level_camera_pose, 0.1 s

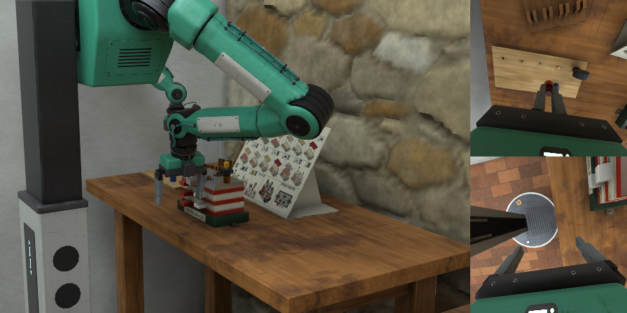R -147 511 1832, -11 98 15, 85 1 53, 110. L -205 524 2501, 1 100 1, 52 0 -85, 12. Base. Camera 1457, 0 21 98, 100 0 0
R463628708489598515585501553110 L449631875501600501552500415012 B500500500

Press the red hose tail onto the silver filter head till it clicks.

L451624865501600501552500415000
